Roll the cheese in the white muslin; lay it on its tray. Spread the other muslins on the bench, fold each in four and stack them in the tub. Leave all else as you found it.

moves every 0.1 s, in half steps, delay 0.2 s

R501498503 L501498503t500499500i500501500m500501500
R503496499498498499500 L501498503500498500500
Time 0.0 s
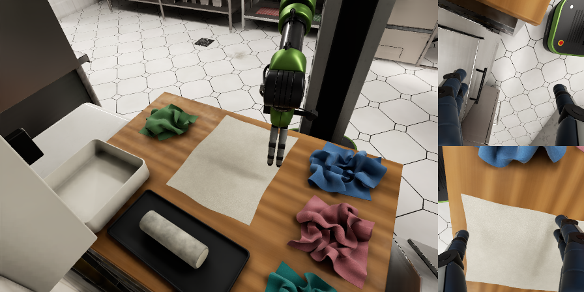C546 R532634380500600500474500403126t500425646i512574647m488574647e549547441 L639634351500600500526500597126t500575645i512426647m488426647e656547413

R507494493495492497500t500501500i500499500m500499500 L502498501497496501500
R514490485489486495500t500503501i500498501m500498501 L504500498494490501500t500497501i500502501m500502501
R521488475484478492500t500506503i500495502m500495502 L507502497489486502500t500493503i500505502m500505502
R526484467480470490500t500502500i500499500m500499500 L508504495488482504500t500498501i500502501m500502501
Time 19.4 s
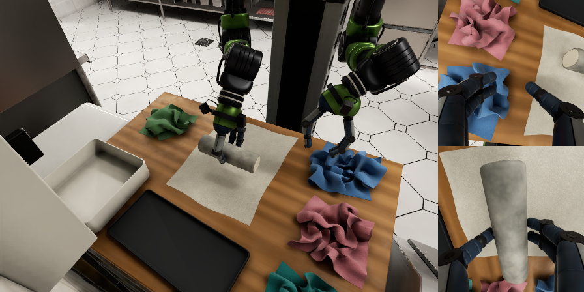C546 R498631371496600493551508586045t500468645i512531646m488531646e507603472 L556622362471586459408487538044t500531645i512470646m488470646e605606458

R533536557
R525528542503498499500
R516516527
hold
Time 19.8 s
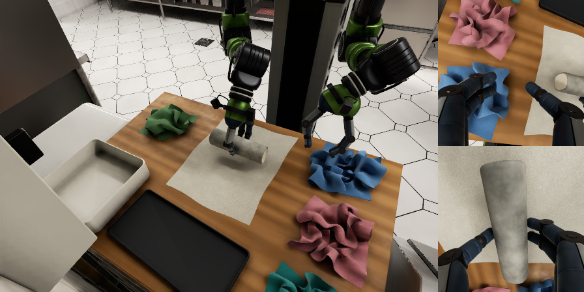C546 R505636382497600495551506586045t500468645i512531646m488531646e508606483 L556622362471586459408487538044t500531645i512470646m488470646e605606458

hold
hold
hold
hold
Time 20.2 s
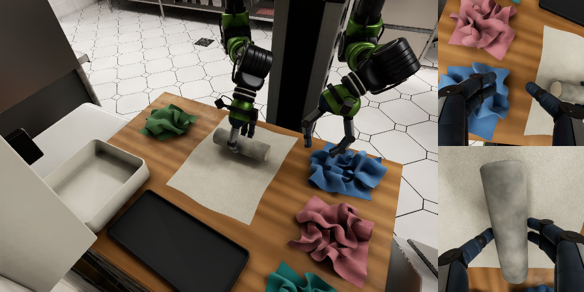C546 R507639385497600496550505586045t500468645i512531646m488531646e508606486 L556622362471586459408487538044t500531645i512470646m488470646e605606457

hold
R500498500
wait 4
R501500503
R501502503
R500506504
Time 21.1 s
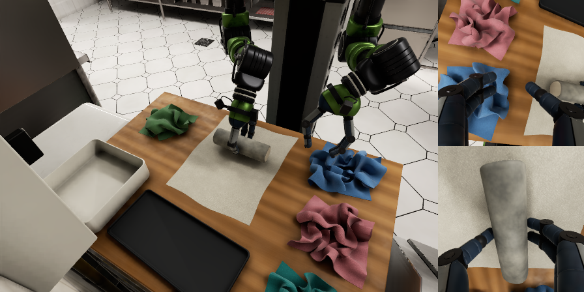C546 R507639385497600496550505587045t500468645i512531646m488531646e508606486 L556622362471586459408487538044t500531645i512470646m488470646e605606457

R498506503
R498508503
R498508503
R498508503
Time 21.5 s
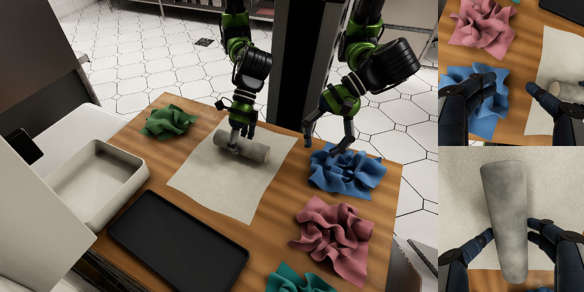C546 R506640385497600496550505587045t500468645i512531646m488531646e508606486 L556622362471586459408487538044t500531645i512470646m488470646e605606457

R498506503
hold
hold
hold
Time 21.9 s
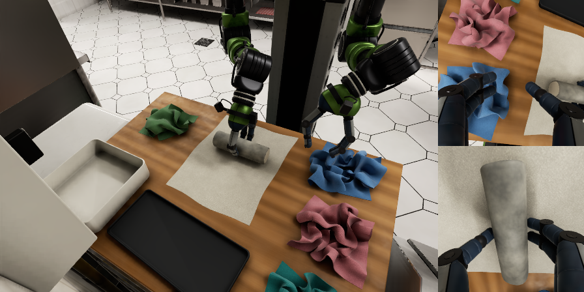C546 R506642385497600495550505587045t500468645i512531646m488531646e508606487 L556622362471586459408487538044t500531645i512470646m488470646e605606457

R501504503t500507499i500494499m500494499
Rt500501500i500500501m500500501
Rt500499500i500502500m500502500
Rt500497500i500503500m500503500
Rt500497500i500503500m500503500
Rt500492500i500507500m500507500
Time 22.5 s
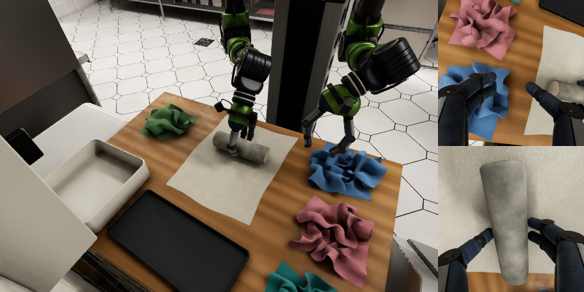C546 R506642385497600495550505586049t500466645i512533647m488533647e508606487 L556622362471586459408487538044t500531645i512470646m488470646e605606457

Rt500493500i500507500m500507500
Rm500505500
hold
R499498502
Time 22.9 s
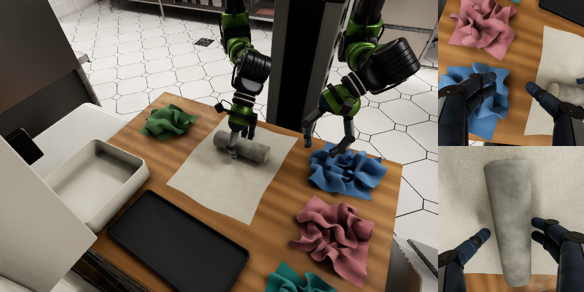C546 R506643385497600496550505587063t500459645i512539647m488539647e508606487 L556622362471586459408487538044t500531645i512470646m488470646e605606457

hold
hold
hold
R501488503 L498502511500500496500i500501500m500501500
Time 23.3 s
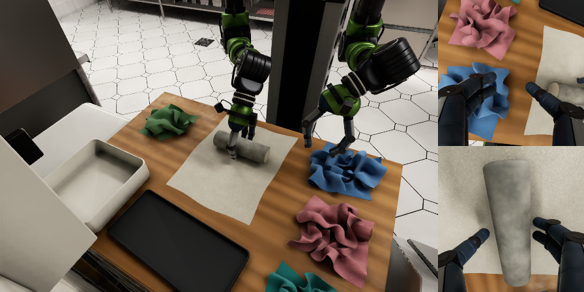C546 R506643385497600496550505587065t500458645i512541647m488541647e508606487 L556622362471586459408487538044t500531645i512470646m488470646e605606457

R501476503 L496504521503502492500i500499500m500499500
R500458504 L492510538505504484500t500496500i500503500m500503500
R497448508t500501501i500499500m500499500 L488516552511506479500t500497500
R493446519t500505500i500497500m500497500 L482522565515508476500t500495499i500504499m500504499
R487452527t500504500 L479526570520508477500t500499500i500502500m500502500
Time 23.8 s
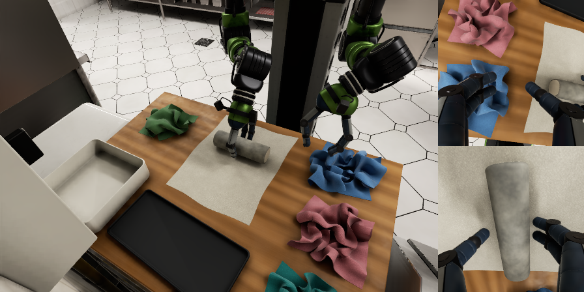C546 R506640385497600496550505586065t500458645i512541647m488541647e508606487 L555622365474588460408490539043t500530645i512470646m488470646e606606458

R481464538t500503500i500497500m500497500 L478524567519506481500t500497500i500502500m500502500
R478472545501500498500t500507499i500493499m500493499 L481522559518506483500t500500501i500501501m500501501
R478480550t500501500i500499500m500499500 L483520553518504487500t500497500i500502500m500502500
R476484551503500499500t500506500i500496500m500496500 L483520549518504487500t500500501i500501500m500501500
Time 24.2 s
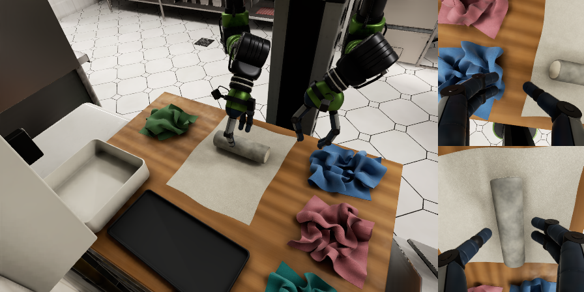C546 R504632389497600495550505586059t500462645i512538647m488538647e508606488 L552626374483594469409498542036t500527645i512474646m488474646e608606459

R476490556503500499500t500502500i500497500 L482520546518504487500i500501500m500501500
R478496560503500499500t500503500i500497500 L484520544518506487500t500499500i500499500m500499500
R481504566504500498500t500508499i500493499m500493499 L485520545518506487500t500495499i500502500m500502500
R484510573507500497500t500504500i500495500m500495500 L484520547519506486500t500498499
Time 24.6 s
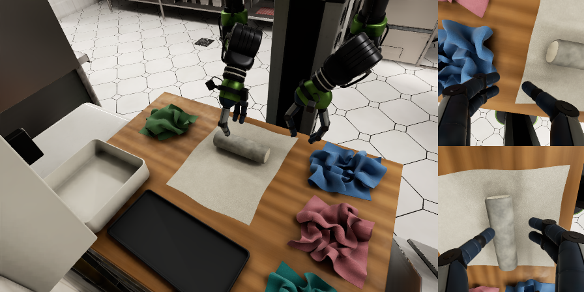C546 R501629396498600496550504586049t500467645i512534647m488534646e507607494 L549630382490597478410500544033t500526646i512475646m488475646e610606458

R485518578507500497500i500495500m500496500 L485520545519506486500t500497499
R489526581508500495500t500502500i500498500m500498500 L486522544519504486500t500501500i500502500m500502500
R491534580508500495500t500508498i500495499m500495499 L486524541518504487500t500498500i500501500m500501500
R495540575t500504500i500496500m500496500 L488528537516504489500t500495499i500503499m500503499
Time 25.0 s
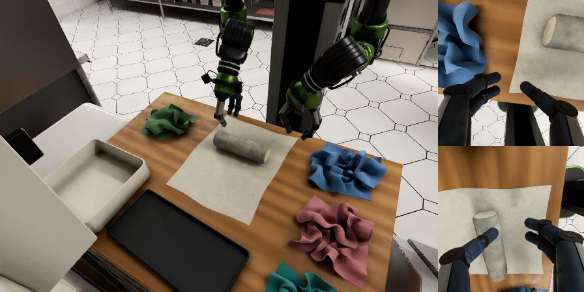C546 R498631407499600499550501587039t500472645i512528646m488528646e507607503 L547633390496599488412502547029t500522645i512477646m488477646e610606456

R499550561504500498500t500502501i500496501m500496501 L489538531t500501500i500500501m500500501
R502554549503500499500t500499501i500500501m500500501 L494544525i500500501m500500501
R504552531t500506499i500496499m500495499 L496544517
R504542519t500501500i500498500m500498500 L498536511
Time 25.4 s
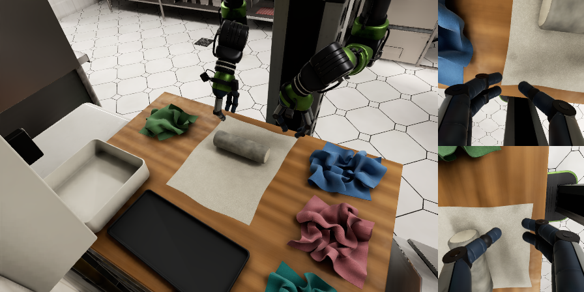C546 R496637418501600502550498587030t500477645i512524646m488524646e507606515 L545638395503600497413504549024t500520645i512479646m488479646e609606454

R502528508t500505499i500495499m500495499 L498524506
Rt500497501i500500501m500500501 L501512503500500500500
hold
hold
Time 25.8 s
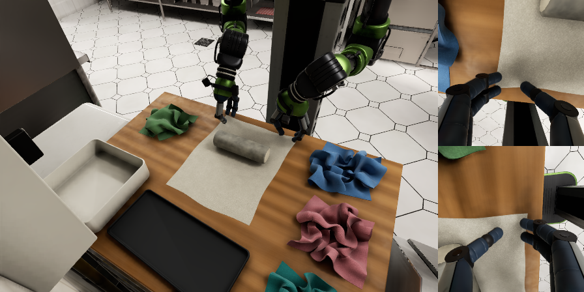C546 R497644422502600503550497587024t500480644i512521646m488521646e507605520 L544644397503600498413504549028t500523645i512478647m488478647e611606455

Ri500501500m500501500
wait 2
R502502501 L499502502
R502506501 L499506502
R502508501497500501500 L497508501
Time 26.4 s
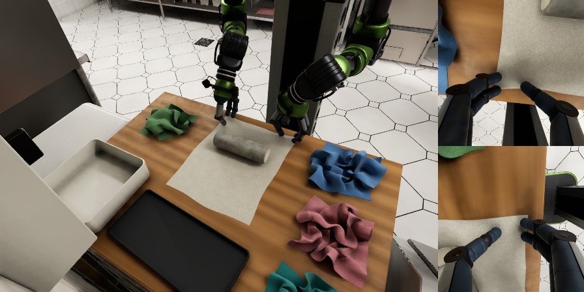C546 R496645422502600503550497587028t500477645i512522647m488522647e507605521 L544645397503600498413504549028t500523645i512478647m488478647e611606456

R500508500 L498508499
R500506500 L500506500
Lt500500501
hold
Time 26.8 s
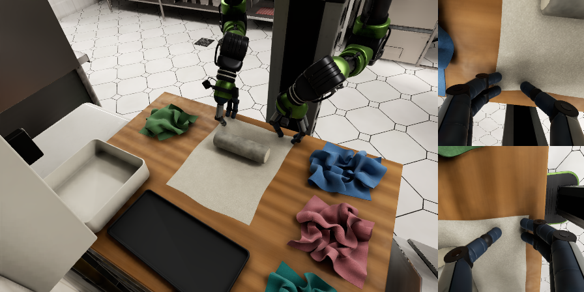C546 R497646422501600502550498587028t500477645i512522647m488522647e507605521 L544646397503600498413504549028t500523645i512478647m488478647e611606456

Lt500501501m500500499
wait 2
Rt500502500i500498500m500498500 L500504500t500499500i500503499m500502500
R498506499t500507498i500494498m500494498 L499504502t500495498i500506498m500505499
Rt500514495i500488496m500488496 Lt500489496i500510497m500509498
R499504497t500521491i500483494m500483494 L499504502t500485495i500511497m500511497
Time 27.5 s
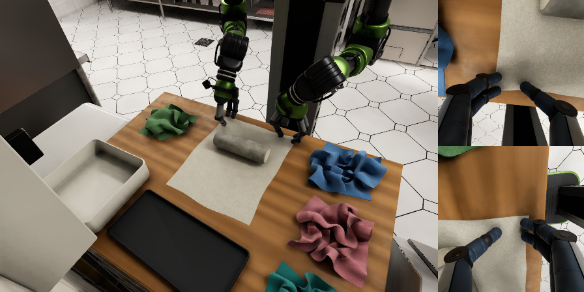C546 R496646422501600501550498587028t500477645i512522647m488522647e507605521 L544646397502600498413503549027t500522645i512478647m488478646e611606456

R499502497t500520491i500484494m500484494 L498502503t500481492i500514495m500514495
Rt500514494i500488496m500488496 Lt500482492i500514495m500514495
R498498499499500502500t500508498i500493499m500492498 L498498503t500487495
R497498501 Lt500493498i500504500m500503500
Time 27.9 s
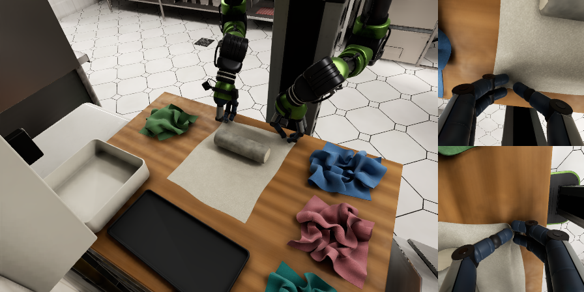C546 R496646421501600502550498587000t500494639i512507642m488509642e507605521 L543646398503600498413503549002t500510641i512491643m488490643e611606455

R496500500i500493498m500491498 L499498502t500511506i500489506m500489506
Rt500509496i500492497 Lt500506504i500493504m500493504
R497500498t500509496m500491497 L499500502t500508504i500493504m500494504
Rt500511495i500490496m500490496 L498500503t500499500i500501500m500501500
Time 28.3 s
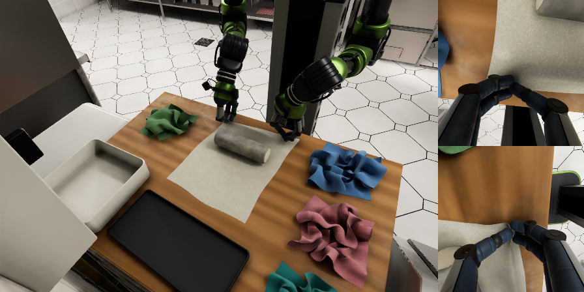C546 R496646421501600501550498587000t500494640i512507643m488508643e507605520 L543646398503600498413504549000t500508642i512495643m488494643e611606455

R497502498t500512494i500489495m500489495 Lt500491496i500508497m500507497
R497502498t500514493i500487495m500487495 L498502503t500483492i500514494m500513494
Rt500515492i500486494m500486494 L498500503t500480489i500516492m500516493
R498502499 L498500503i500513494
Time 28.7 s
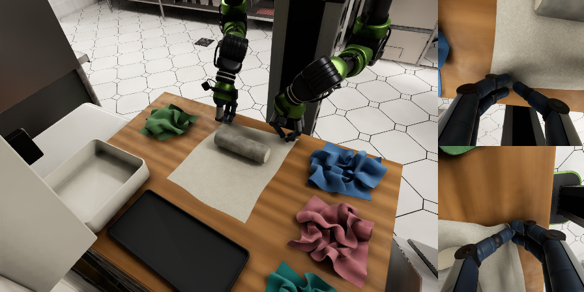C546 R496646420501600501550499587000t500495641i512507643m488507644e507605520 L542646398503600498413504549000t500510643i512493645m488492645e611606455

Rt500516491m500485493 Lt500484491m500511495
Lt500484491i500511495
hold
Lt500484491i500511494
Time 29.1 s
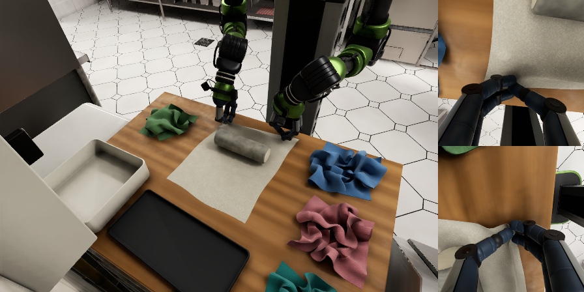C546 R496646420501600501550499587000t500495641i512506644m488507644e508605519 L542646399503600498413504549000t500504641i512500642m488499642e611606455

hold
R499502502
Lm500511495
Li500512494
hold
Lt500483491
hold
L503498499
L501494498
L501490498t500489495i500507497m500506497
L501488498t500501500i500495501m500495501
L499486497t500510503i500487503m500488503
L500486496t500510504m500489503
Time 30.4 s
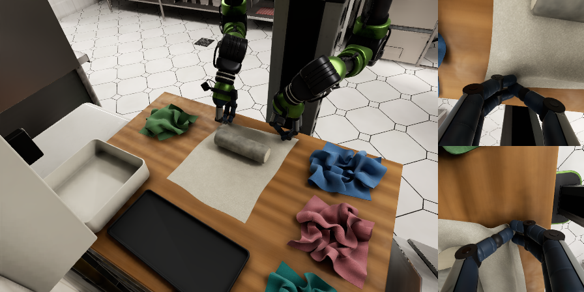C546 R495646420501600501550499587000t500495641i512506644m488507644e508605519 L542646398503600498413504549000t500504642i512500643m488499643e611606455

Ri500486493 L499488494t500514503i500488502m500488502
L498492496500498500500t500507501m500493501
L498496496500496500500t500506500i500493501m500493501
L496496495500492500500
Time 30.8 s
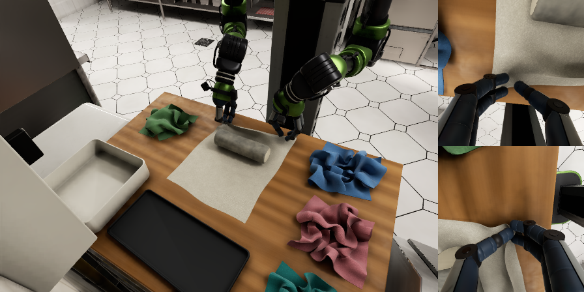C546 R495646420501600501550499587000t500495641i512506644m488506644e508605519 L542644398503600498413504549011t500515645i512487646m488487646e610606454

L496496495500488500500t500504500i500495500m500494500
L496496495500484500500i500496500
L496496495500478500500t500505500i500495500m500495500
L496498495500470500500
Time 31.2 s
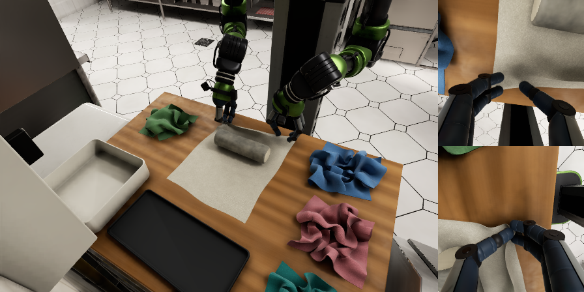C546 R495646420501600501550499587000t500495641i512506644m488506644e508605519 L541643397503600498411504546024t500521646i512480647m488480647e610606453

L496498495501464503500t500504500i500495500m500495500
L496498495501458503500t500503500
L499498494499454502500t500503500i500497500m500496500
L498498496499452502500t500503500i500497500
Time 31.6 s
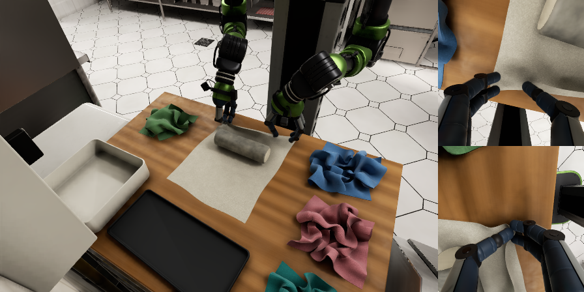C546 R495646420501600501550499587000t500495641i512506644m488506644e508605519 L540643396503600499406503533034t500526646i512475647m488475647e610606454

L498498496500452500500
L498498499500454500500t500501500
L498498499500456500500
L500498500499458502500
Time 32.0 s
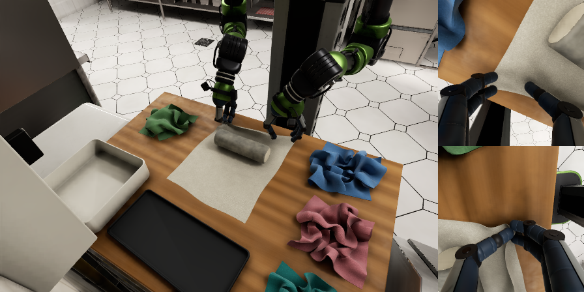C546 R495646420501600501550499587000t500495641i512506644m488506644e508605519 L540643395503600500400503508041t500530646i512472647m488472647e612606456

L500498500499466502500
L500500500499474502500
L499500502500484500500
hold
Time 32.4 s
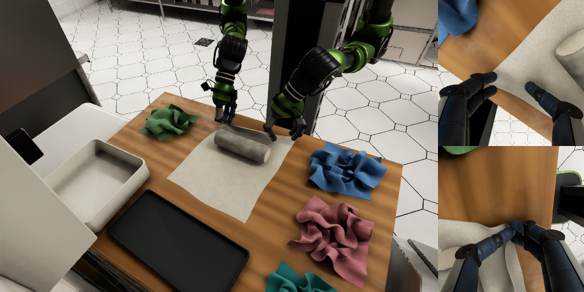C546 R495646420501600501550499587000t500495641i512506644m488506644e508605519 L540643395502600501401502485041t500530646i512471647m488472647e614606457

hold
L502500501
hold
hold
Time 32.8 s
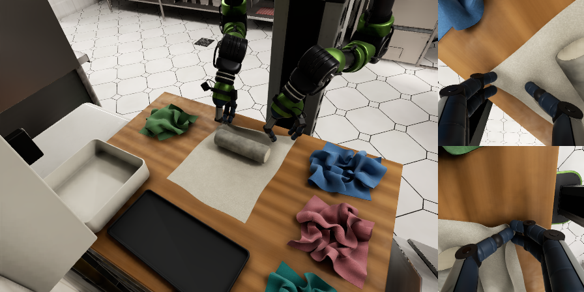C546 R495646420501600501550499587000t500495641i512506644m488506644e508605519 L540643395502600501402502479041t500530646i512471647m488472647e615606458

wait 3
L502500501
hold
hold
L500502500
L500504500
L498508499
L498510499
L498514499
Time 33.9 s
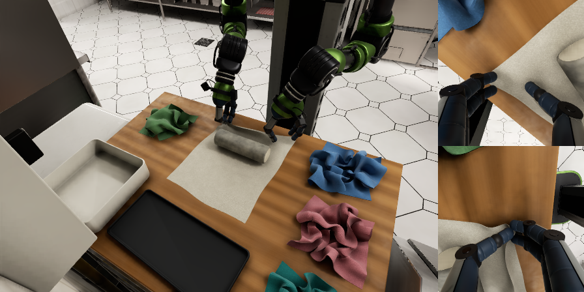C546 R495646420501600501550499587000t500495641i512506644m488506644e508605519 L540643394502600501402503479041t500530646i512471647m488472647e615605458

L498514499
L498512499
L497510501t500499500i500501500m500501500
Lt500496499i500504499m500503499
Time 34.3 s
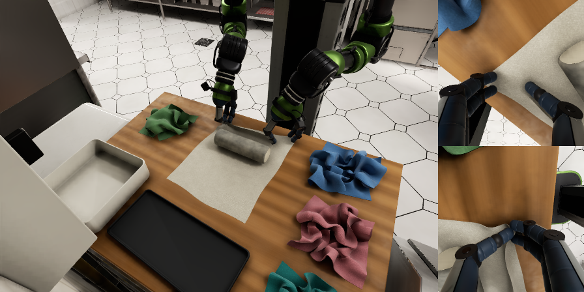C546 R495646420501600501550499587000t500495641i512506644m488506644e508605519 L539645394502600501402502479042t500530646i512471647m488472647e615606458

L497506501t500492498i500507498m500506498
Lt500487496i500511497m500510497
L497504501t500482494i500514496m500514496
Lt500483494i500514496m500514497
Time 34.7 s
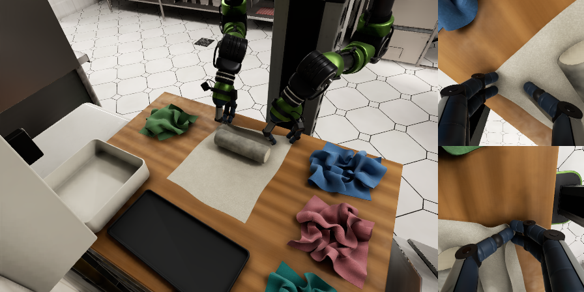C546 R495646420501600501550499587000t500495641i512506644m488506644e508605519 L539646394502600500402502479035t500527645i512474646m488474646e615606458

L497500501t500488496i500510498
L496500500t500496500i500505500m500505500
Lt500513507i500491504m500491504
L496500500i500490504
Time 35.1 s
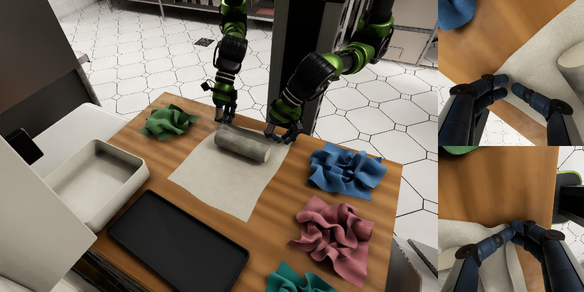C546 R495646420501600501550499587000t500495641i512506644m488506644e508605519 L539647394502600501402502479001t500507638i512489642m488489642e614606457

Lt500509505i500493504m500493504
L497502501i500496502m500496502
L497504501t500499500i500501500m500501500
L494504501t500493498i500506498m500506498
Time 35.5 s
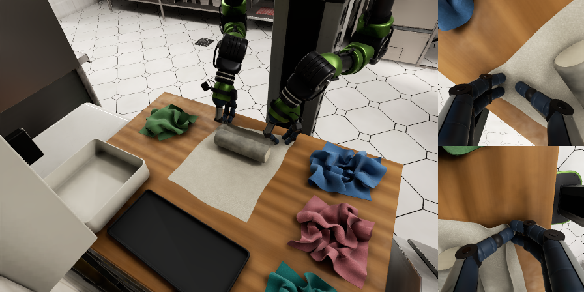C546 R495646420501600501550499587000t500495641i512506644m488506644e508605519 L538646393502600501402502479015t500515644i512484645m488483645e614606457

Lt500488495i500511496m500511496
L494504501t500484493i500514495m500514495
L496502500t500485492i500513495m500513495
L496500500t500491496i500509497m500509497
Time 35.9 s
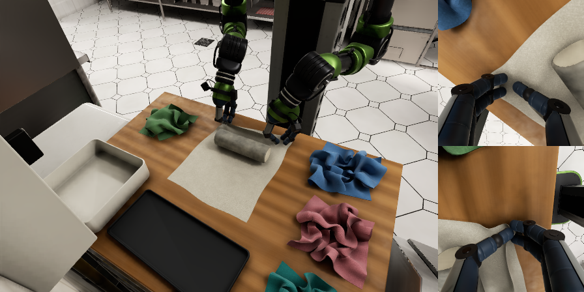C546 R495646420501600501550499587000t500495641i512506644m488506644e508605519 L537646393502600501402503479003t500509642i512489644m488489644e614606456

Lt500496499i500505499m500505499
L497500501t500511506i500492504m500492504
L497500501t500504503i500498502m500498502
L497502501t500506505i500496504m500496504
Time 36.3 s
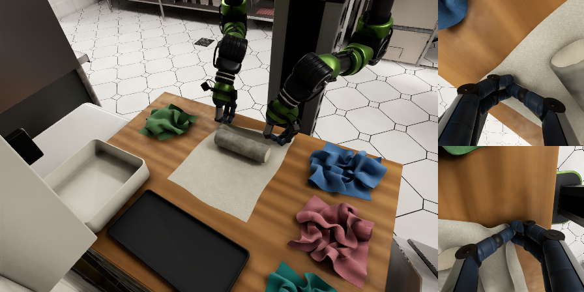C546 R495646420501600501550499587000t500495641i512506644m488506644e508605519 L536647393502600501402503479000t500502639i512495642m488495642e613606456

L497504501t500502504i500499503m500499503
L497506501t500501503i500500502m500500502
Lt500499502i500502501m500502501
Lt500498501i500503501m500503501
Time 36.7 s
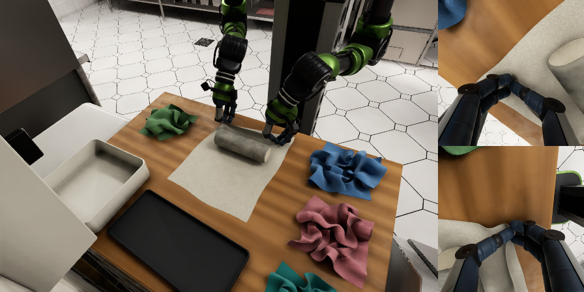C546 R495646420501600501550499587000t500495641i512506644m488506644e508605519 L536646393502600500402502479000t500506644i512493645m488493645e613606455

Lt500497501i500504501m500504501
Li500505500m500505500
Li500506500m500506500
Lt500490495i500509496m500509496
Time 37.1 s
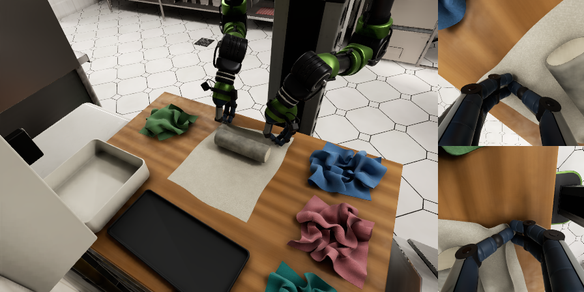C546 R495646420501600501550499587000t500495641i512506644m488506644e508605519 L535646393502600500402502479000t500504645i512494647m488494647e613606455

Lt500480488i500516491m500516491
Lt500473482i500522487m500522487
hold
Li500520489
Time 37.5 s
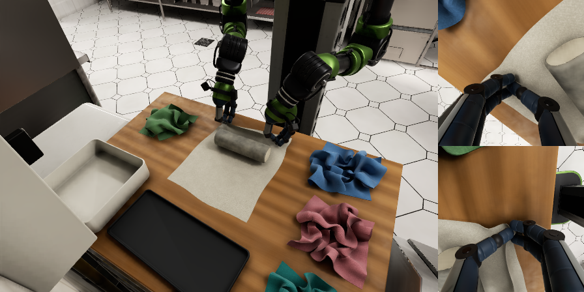C546 R495646420501600501550499587000t500495641i512506644m488506644e508605519 L535646393502600500402502479000t500501644i512498646m488498646e612606455

Lt500479486i500518490m500518490
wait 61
L501504503
L501502503t500481488i500516492m500516492
L501498503t500488493i500510495m500510495
L502492501t500500499i500501499m500501499
L502488501t500515502i500488501m500488501
L502486501t500509502i500494501m500494501
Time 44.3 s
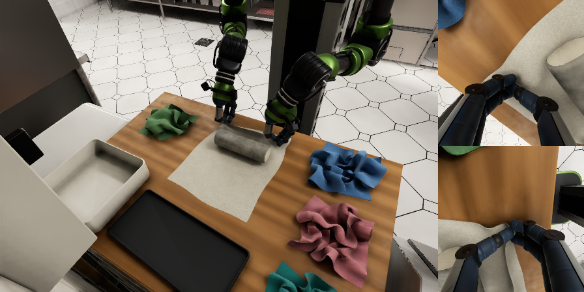C546 R495646420501600501550499587000t500495641i512506644m488506644e508605519 L535646393502600500402502479000t500499643i512500645m488499645e613606455

L502488501t500515502i500487501m500487501
L501490503500498500500t500506501i500494501m500495501
Lt500510500i500490500m500490500
L501494503500496500500t500504500i500495500m500496500
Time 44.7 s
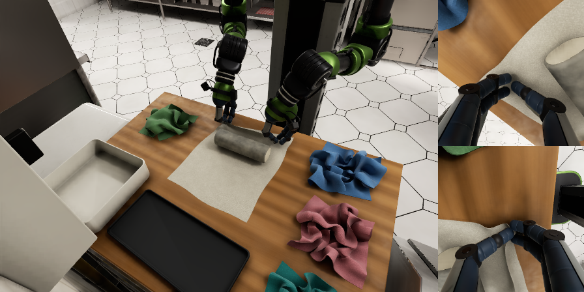C546 R495646420501600501550499587000t500496641i512506644m488506644e508605519 L536644393502600501402502479002t500510645i512491646m488491646e612606455

L502496501500496500500t500508500i500492500m500492500
L502496501500494500500t500504500i500496500m500495500
L503498502500492500500t500506500i500494500m500493500
L503498502500492500500
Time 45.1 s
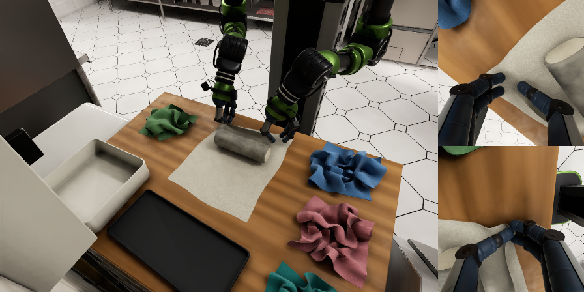C546 R495646420501600501550499587000t500496641i512506644m488506644e508605519 L536643393502600501403502477019t500519645i512482646m488483646e612606455

L505498503500490500500t500506500i500494500m500495500
L505498503500488500500m500496500
L504498505500486500500t500505500i500495500m500495500
L504498505499484502500t500504500i500496500m500496500
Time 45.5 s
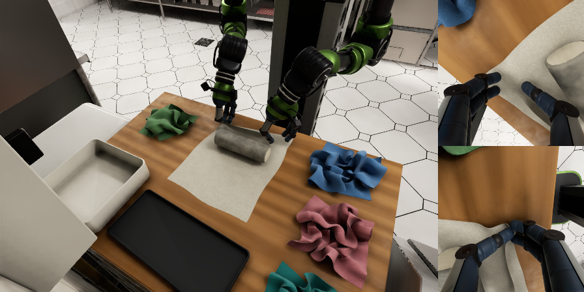C546 R495646420501600501550499587000t500496641i512506644m488506644e508605519 L536643393502600501404502473032t500525645i512476646m488476646e613606455

L504498505499482502500t500505500i500495500m500495500
L505498503499480502500i500496500m500496500
L507498504500480500500t500504500i500495500m500495500
L507498504500480500500t500504500i500496500m500496500
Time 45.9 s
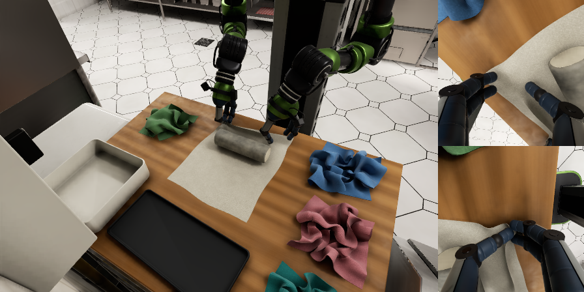C546 R495646420501600501550499587000t500496641i512506644m488506644e508605519 L537643394502600501406502465043t500531645i512471646m488471646e614606456

L505500503500484500500
L505500503500488500500
L503500502498492499500
hold
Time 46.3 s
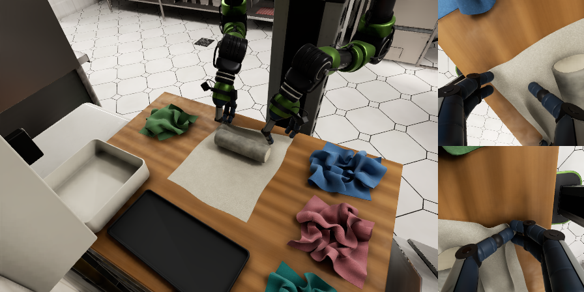C546 R495646420501600501550499587000t500496641i512506644m488506644e508605519 L537643394501600501411502455052t500535645i512466646m488466646e616605457

hold
hold
hold
L501500503
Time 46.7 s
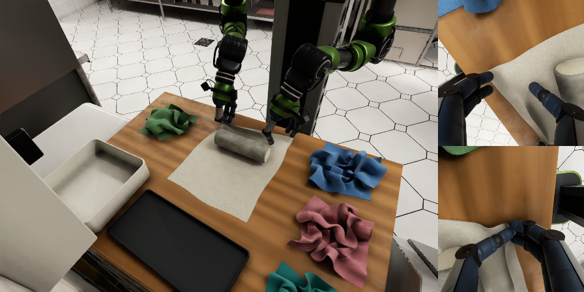C546 R495646420501600501550499587000t500496641i512506644m488506644e508605519 L538643394502600501412502452053t500536645i512466646m488466646e616605457

L501502503
L502506504
L502508504
L504510505
L503512507
L503512507
